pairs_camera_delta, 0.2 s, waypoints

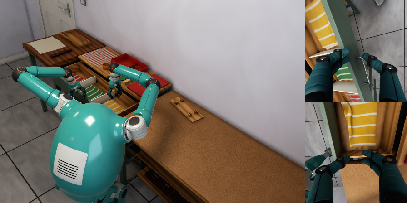R -263 -39 1924, -6 77 64, 73 -40 55, 30, tips 0 -24 146, 12 23 146, -12 23 147. L -526 -30 1997, 21 70 68, -89 42 -16, 30, tips 0 24 145, 12 -23 147, -12 -23 147. Base. Camera 2082, 5 -79 -61

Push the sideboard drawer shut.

R: position x=+0 y=+0 z=+0 grip=+1 thumb thumb_x=+0 thumb_y=-1 thumb_z=+0 index index_x=+0 index_y=+0 index_z=+1 middle middle_x=+0 middle_y=+1 middle_z=+0 | L: position x=-13 y=+33 z=+13 rotation rx=+2.3 ry=+6.4 rz=-1.5 grip=+1 thumb thumb_x=+0 thumb_y=+0 thumb_z=+0 index index_x=+0 index_y=+0 index_z=+0 middle middle_x=+0 middle_y=+0 middle_z=+0 | base forward=+0 left=+0 turn_left=+0.0
